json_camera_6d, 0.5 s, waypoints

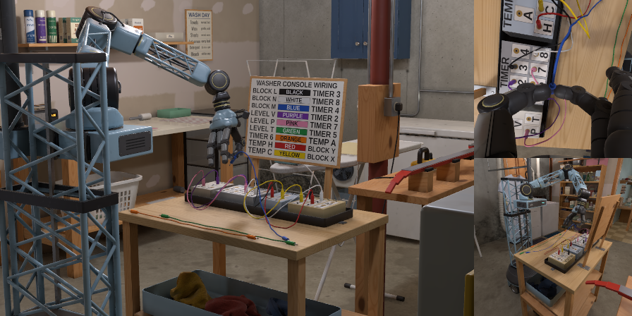R -13 0 2550, 21 98 -5, -57 8 -82, 4, tips 0 -15 158, 30 95 176, 0 12 162, -30 94 176. Base. Camera 607, -1 -99 -16
{"arm": {"position": [-0.013, 0.000, 2.550], "rotation": [0.797, -0.201, -0.570, -0.566, 0.083, -0.820], "gripper": 0.004, "thumb": [0.000, -0.015, 0.158], "index": [0.030, 0.095, 0.176], "middle": [0.000, 0.012, 0.162], "ring": [-0.030, 0.094, 0.176]}, "base": [0.000, 0.000, 0.000]}

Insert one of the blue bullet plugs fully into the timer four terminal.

{"arm": {"position": [0.077, 0.006, 2.581], "rotation": [0.682, -0.549, -0.484, -0.521, 0.099, -0.848], "gripper": 0.000, "thumb": [0.000, 0.007, 0.143], "index": [0.030, 0.094, 0.176], "middle": [0.000, -0.024, 0.131], "ring": [-0.030, 0.094, 0.176]}, "base": [0.000, 0.000, -0.001]}
